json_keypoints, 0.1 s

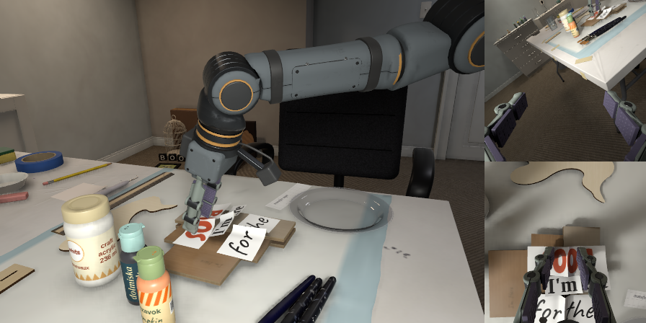R 543 -508 36, 17 -34 -93, -72 -68 12, 35. L 559 112 86, 37 -88 -30, -88 -22 -43, 106. Camera 665 -5 300, -35 -88 -33, -92 38 -4
{"right": {"points": [523.2, -467.4, 147.3, 563.0, -489.0, 32.7, 523.1, -526.6, 39.3]}, "left": {"points": [514.9, 217.7, 121.6, 503.7, 98.0, 59.0, 614.0, 125.7, 113.2]}}

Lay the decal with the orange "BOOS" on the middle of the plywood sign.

{"right": {"points": [522.8, -467.2, 153.7, 562.6, -488.7, 39.1, 522.5, -526.6, 45.8]}, "left": {"points": [514.8, 217.5, 121.6, 503.7, 97.8, 59.0, 614.0, 125.6, 113.2]}}
